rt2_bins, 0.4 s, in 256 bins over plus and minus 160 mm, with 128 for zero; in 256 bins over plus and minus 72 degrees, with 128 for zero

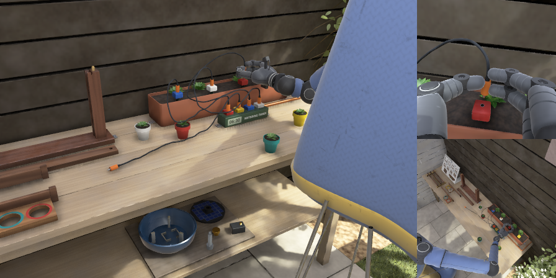R 883 -678 180, 97 -23 1, -23 -97 5, 5, tips 0 -14 158, 15 11 160, -15 14 161. Base. Camera -83 630 687, 59 -66 -47, -74 -67 2

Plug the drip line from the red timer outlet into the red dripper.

0 128 129 128 128 128 128 255 128 128 128 128 128 128 128 128 128 128 128 128
